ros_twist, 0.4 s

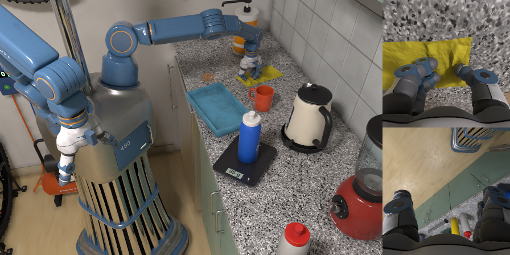R 360 -299 1263, 0 0 -100, 0 100 0, 115, tips 0 -72 116, 15 70 117, -15 70 117. L 310 692 925, 0 0 -100, -50 -87 0, 25, tips 0 25 115, 15 -23 117, -15 -22 117. Camera 878 -595 1826, -44 61 -66, 83 56 -3

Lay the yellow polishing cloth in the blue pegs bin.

right_twist: {linear: {x: 0.000, y: 0.000, z: 0.000}, angular: {x: 0.00, y: 0.00, z: 0.00}}
right_gripper: {position: 0.115}
right_thumb: {thumb_x: 0.000, thumb_y: 0.000, thumb_z: 0.000}
right_index: {index_x: 0.000, index_y: 0.000, index_z: 0.000}
right_middle: {middle_x: 0.000, middle_y: 0.000, middle_z: 0.000}
left_twist: {linear: {x: 0.001, y: 0.002, z: -0.018}, angular: {x: 0.00, y: 0.01, z: 0.00}}
left_gripper: {position: 0.011}
left_thumb: {thumb_x: 0.000, thumb_y: -0.008, thumb_z: -0.002}
left_index: {index_x: 0.000, index_y: 0.006, index_z: -0.002}
left_middle: {middle_x: 0.000, middle_y: 0.006, middle_z: -0.002}
